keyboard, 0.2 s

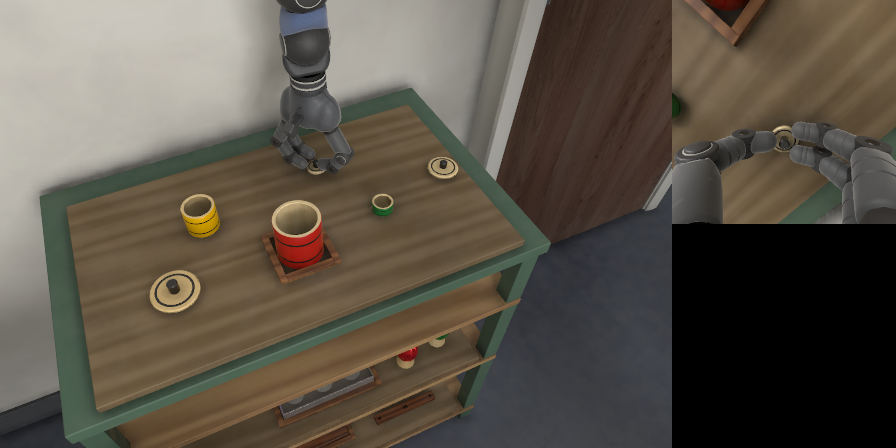R -58 709 753, 0 100 0, -88 0 47, 15, tips 0 -20 159, 15 18 160, -15 18 160. Base. Camera 746, -2 76 65, 100 2 0

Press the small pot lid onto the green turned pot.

> f3 w1
